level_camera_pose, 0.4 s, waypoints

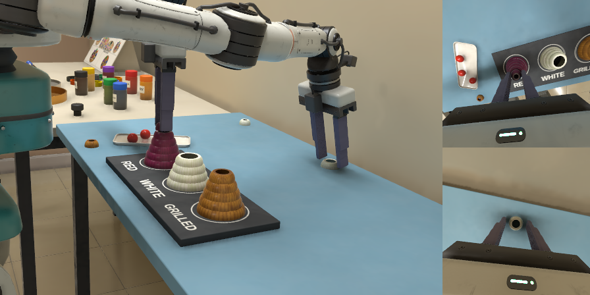R 262 338 1092, 22 97 13, 51 0 -86, 57. L -103 262 1023, 0 100 0, 35 0 -94, 30. Camera 361, 2 29 96, 100 -5 0
R566584523522597513551500414057 L474565506500600500535500406030

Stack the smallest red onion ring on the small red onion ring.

R566586523 L474566506500600500535500406029
